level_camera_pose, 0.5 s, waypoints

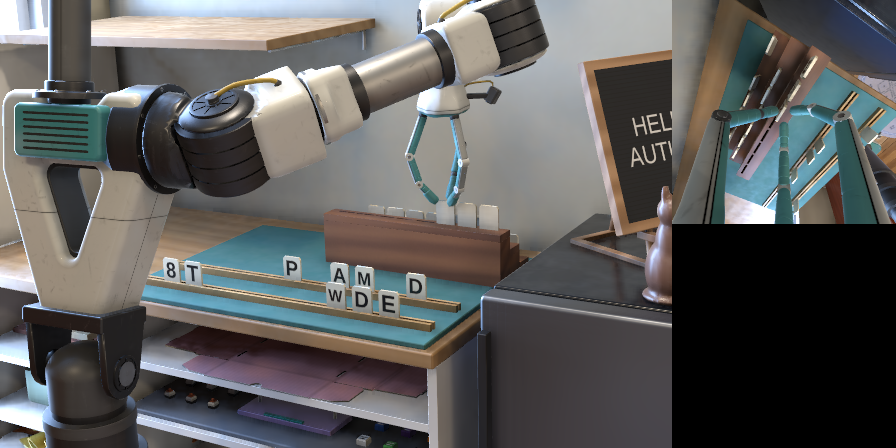R 162 464 1821, 0 100 5, -54 5 -84, 21, tips 0 -16 199, 15 9 200, -15 8 200. Base. Camera 615, -1 27 96, 100 5 0
R540616705500600505446505416021t500500500i500500500m500500500 B500500500

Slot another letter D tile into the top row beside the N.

R533619685500600505446504416021 B500501500
